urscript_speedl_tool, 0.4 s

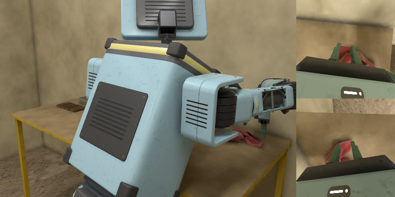R 547 499 1232, 3 100 -1, -44 1 -90, 33. L 500 497 1402, 38 87 32, 65 0 -76, 30. Base. Camera 1366, 0 26 97, 100 -1 0

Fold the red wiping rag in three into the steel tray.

speedl(in_tool([-0.033, -0.006, 0.074, 0.00, -0.05, 0.07]), a=5) # right
rq_move(186) # right
speedl(in_tool([-0.036, -0.010, 0.065, -0.01, -0.05, 0.03]), a=5) # left
rq_move(185) # left
set_base([0.000, 0.000, 0.000])
